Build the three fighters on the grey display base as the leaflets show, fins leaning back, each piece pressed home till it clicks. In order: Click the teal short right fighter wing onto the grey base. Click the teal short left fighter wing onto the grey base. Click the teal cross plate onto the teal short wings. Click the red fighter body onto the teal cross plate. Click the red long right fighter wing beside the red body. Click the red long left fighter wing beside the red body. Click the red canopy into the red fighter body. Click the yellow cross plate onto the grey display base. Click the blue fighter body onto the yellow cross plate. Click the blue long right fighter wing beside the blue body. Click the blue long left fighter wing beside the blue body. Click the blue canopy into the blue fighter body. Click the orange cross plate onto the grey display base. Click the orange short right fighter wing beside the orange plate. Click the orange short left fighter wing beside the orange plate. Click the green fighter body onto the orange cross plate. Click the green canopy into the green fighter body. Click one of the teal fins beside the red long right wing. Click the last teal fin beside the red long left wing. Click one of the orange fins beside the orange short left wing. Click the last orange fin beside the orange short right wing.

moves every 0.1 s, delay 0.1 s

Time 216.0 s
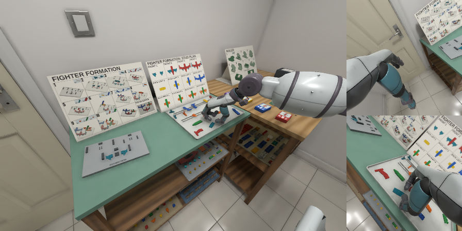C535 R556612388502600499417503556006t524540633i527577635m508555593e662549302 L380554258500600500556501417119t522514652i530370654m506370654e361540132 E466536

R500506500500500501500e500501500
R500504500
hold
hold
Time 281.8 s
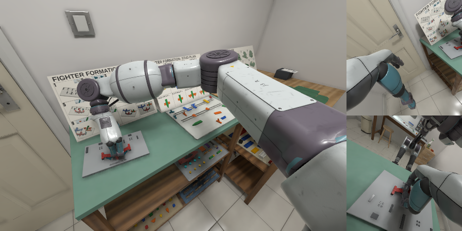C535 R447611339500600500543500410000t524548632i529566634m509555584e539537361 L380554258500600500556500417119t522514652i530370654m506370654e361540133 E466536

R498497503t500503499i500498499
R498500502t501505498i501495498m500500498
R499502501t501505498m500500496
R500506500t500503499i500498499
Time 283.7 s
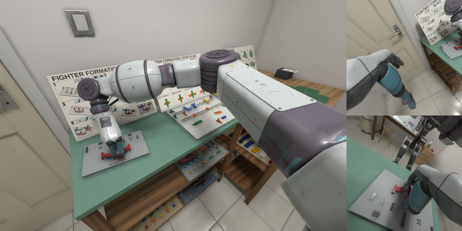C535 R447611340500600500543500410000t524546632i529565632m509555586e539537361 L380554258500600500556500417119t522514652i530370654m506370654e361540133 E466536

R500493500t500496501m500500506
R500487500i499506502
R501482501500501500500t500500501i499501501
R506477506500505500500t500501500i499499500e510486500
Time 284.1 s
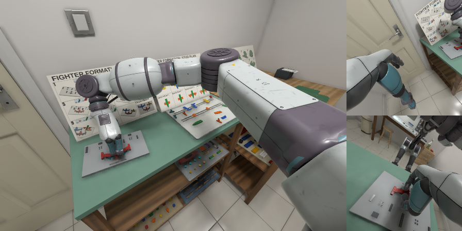C535 R447607340500600500543500410003t524542633i527575635m509555593e539536361 L380553258500600500556500417119t522514652i530370654m506370654e361540133 E466536

R514474513500511499500t500502500i500499500
R524477523500520499500t501500500
R533486530500527499500t500502499i500499499m500500499e553496503
R536492535500531500500t500500501i500499500m500499500e560497501
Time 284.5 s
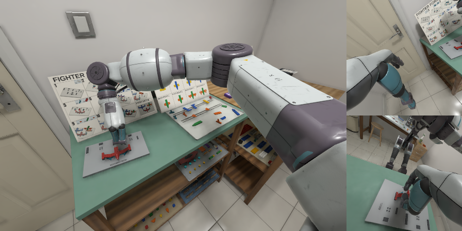C535 R454599347501600501523500403001t524543633i527575636m509555593e548532363 L380555258500600501556500417119t522514652i530370654m506370654e361540133 E466536

R535496535499533500500t500499500m500499500e560500498
R533498532499534499500t500501499i500498499m500500499e558502495
R531499530499534499500t501505498i501495498m500500496e554503493
R530500528499534500500t500503500i500497500m500501500e555503490
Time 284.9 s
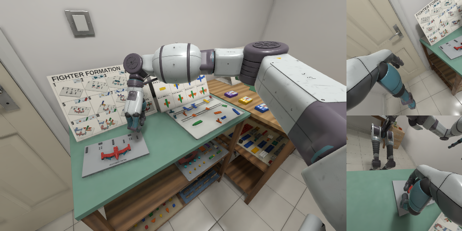C535 R468597361502600499476500403000t524543632i527573635m509554592e572531361 L380554258500600501556501417119t522514652i530370654m506370654e361540132 E466536

R529501528499534500500t500501500i500499500m500500501e552500488
R528500527499533500500t500498501i500501501m500500503
R527500525500533500500t500499500i500499500m500500501
R526500525500534500500t500502499i500497499m500500498e546501483
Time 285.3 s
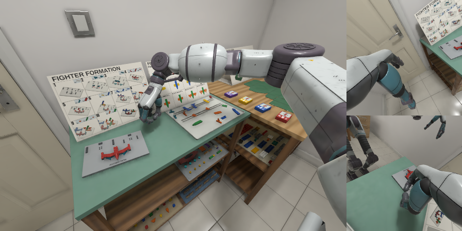C535 R480597372502600496433499426000t524545632i527571635m509554593e593531357 L380554258500600501556501417119t522514652i530370654m506370654e361540132 E466536

R525500524500534501500t500500501i499500500m499500500e545500481
R525500524500533501500t500500501i500501501m500500501e543502480
R525500523499533501500e540503481
R525500523499534501500e537500478
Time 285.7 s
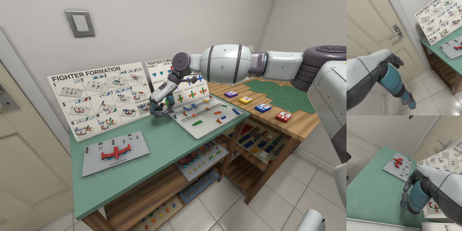C535 R491597382500600495406498466000t524545633i527570635m508554593e612532350 L380554258500600501556501417119t522514652i530370654m506370654e361540133 E466536

R524500523500534501500
R524500522500534500500
R524500522500533500500
R524500523501533501500
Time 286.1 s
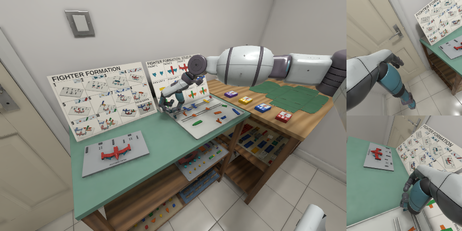C535 R501596392497600494401498515000t524545633i527571636m509554593e625533341 L380554258500600501556501417119t522514652i530370654m506370654e361540133 E466536

R524501522501534501500
R523500522501534500500e518501485
R523500522501534500500e514500488
R523500522501534500500
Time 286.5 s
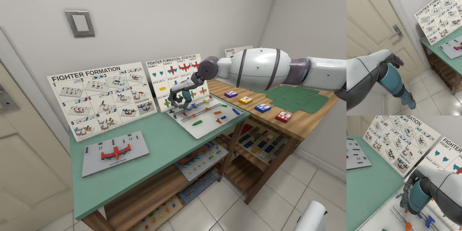C535 R510597401493600496420497560000t524545633i527571636m509554593e635534334 L380554258500600501556501417119t522514652i530370654m506370654e361540133 E466536

R523500522501534500500
R523500522501534500500
R524500522501534500500
R524500523501534500500
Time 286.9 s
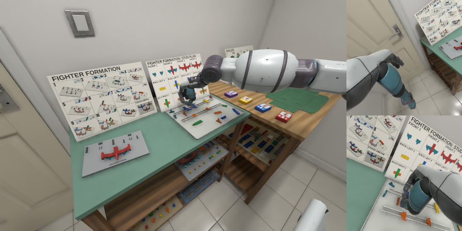C535 R520596410490599499458496590000t524545633i527571636m509554593e638535331 L380554258500600500556501417119t522514652i530370654m506370654e361540133 E466536

R524499523502534500500
R524500523502534499500
R524501523501534499500
R524500525501534499500
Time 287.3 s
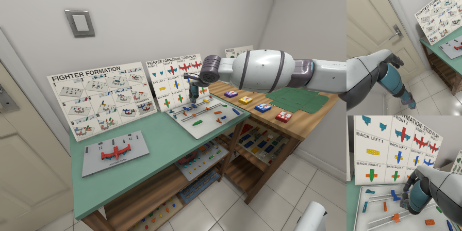C535 R531596420489599505505496600000t524545633i527571636m509554593e637536333 L380554258500600500556501417119t522514652i530370654m506370654e361540133 E466536

R525500525501534499500
R526500526501534498500e477492517
R527500526501534498500e475491518
R527499527501534498500e472490519
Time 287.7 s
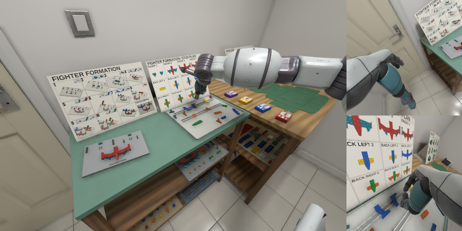C535 R542596431492599510551496586000t524545633i527571636m509554593e630534338 L380554258500600500556501417119t522514652i530370654m506370654e361540133 E466536

R528500528501535498500
R530500531501535498500
R530500530501532498500
R519499520501520498500
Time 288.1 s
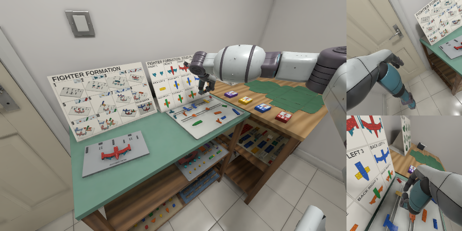C535 R555597443497599514586495551000t524545633i527571636m509554593e620532345 L380554258500600500556501417119t522514652i530370654m506370654e361540133 E466536

R507500507500508498500
R500499500
hold
hold
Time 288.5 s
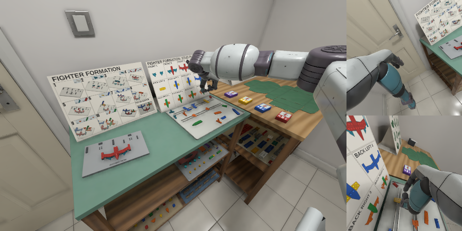C535 R558596446500599514591494540000t524545633i527571636m509554593e615532348 L380554258500600500556501417119t522514652i530370654m506370654e361540133 E466536

hold
hold
R500501501
hold
hold
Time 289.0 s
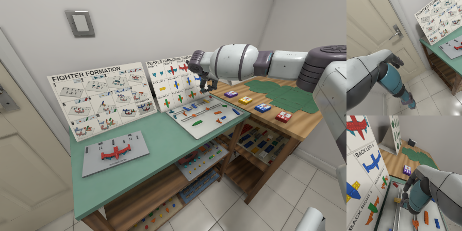C535 R558597446501599514591493540000t524545633i527571636m509554593e614532348 L380554258500600500556500417119t522514652i530370654m506370654e361540133 E466536

hold
R514503514501512500500e488498507
R527507526501523500500e474499513
R527513528501524500500
R520518521501518499500
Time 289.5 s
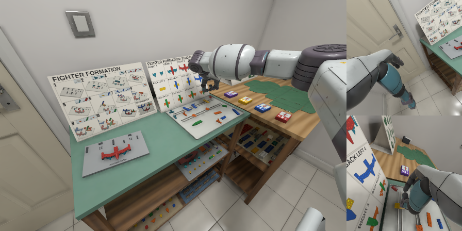C535 R563598452503599515597494525000t524545633i527571636m509554593e609532351 L380554258500600501556501417119t522514652i530370654m506370654e361540133 E466536

R512518512501510499500
R505515505
R502509501
hold
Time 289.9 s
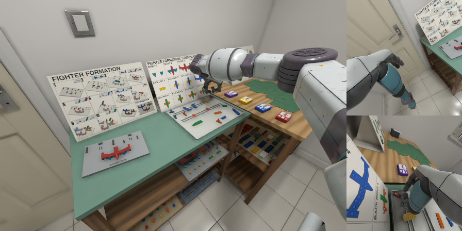C535 R569605457506599514599493508000t524545633i527571636m509554593e602535354 L380554258500600500556500417119t522514652i530370654m506370654e361540133 E466536

R500500500500500500500
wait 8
R500500499
hold
hold
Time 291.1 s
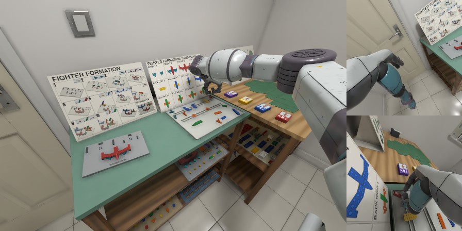C535 R569606457506599515599493508000t524545633i527571636m509554593e602535354 L380554258500600500556500417119t522514652i530370654m506370654e361540133 E466536

hold
R501504502
R502508503
R502512504
R502513503
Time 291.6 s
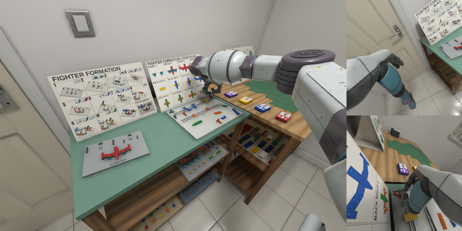C535 R570607458506599515599493508000t524545633i527571636m509554593e602536354 L380554258500600500556501417119t522514652i530370654m506370654e361540133 E466536

R501511502500501500500
R501508502
R500506501
R500504500
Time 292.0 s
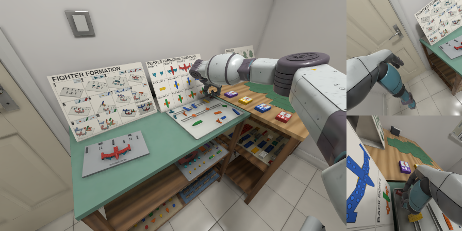C535 R570612459506599514599493507000t524545633i527571636m509554593e601538355 L380554258500600500556501417119t522514652i530370654m506370654e361540133 E466536

Re500498500
Le499500500
R500500500t500503500i500496500
Rt500505500i501495500
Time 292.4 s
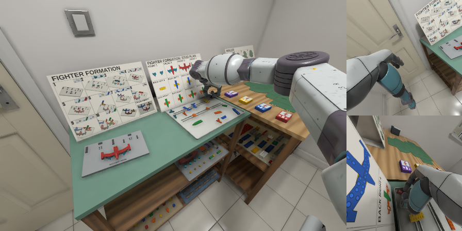C535 R571613459506599514599493508000t524545633i527571636m509554593e601537355 L380554258500600500556500417119t522514652i530370654m506370654e361540133 E466536

Ri501495500
Rt500504500
Rt500501499i500498498m500500499
Rt500502498i500497497m500500496
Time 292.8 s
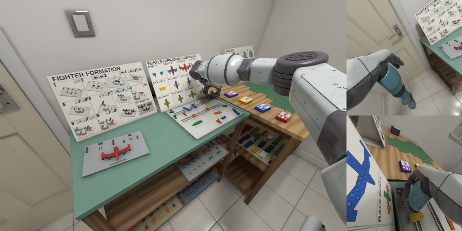C535 R570613459506599514599493508000t524548634i528567637m509554593e600537355 L380554258500600500556500417119t522514652i530370654m506370654e361540133 E466536

hold
Rt501504498i501496498m500500496
Rm500500496
R500497500
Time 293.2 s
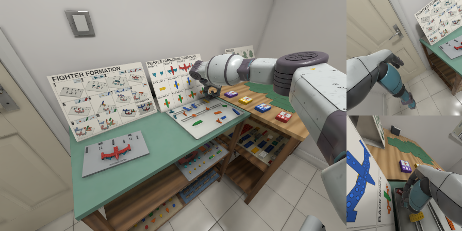C535 R570613459506599514599493508000t524548633i528567635m509554589e600537355 L380554258500600500556500417119t522514652i530370654m506370654e361540133 E466536

R500493500m500500496
R500487500
R498482498
R494478495500497500500
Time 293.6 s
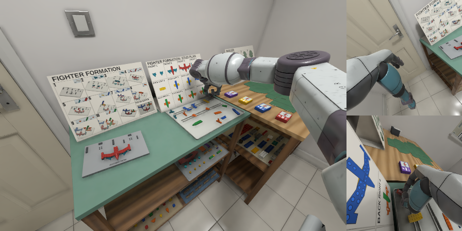C535 R570610459506599514599493507000t524548633i528567636m509554585e601537355 L380554258500600500556500417119t522514652i530370654m506370654e361540133 E466536

R489477490500493500500
R482479483500489500500
R475482477500485500500e519489491
R470487472499482500500
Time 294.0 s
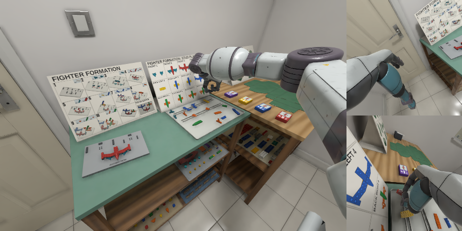C535 R566601455505599515598493517000t524548633i528567636m509554584e606533352 L380554258500600500556500417119t522514652i530370654m506370654e361540133 E466536

R467491470499479500500
R466496469499477501500
R467499469499476501500e520500488
R468500470499475501500e519500489
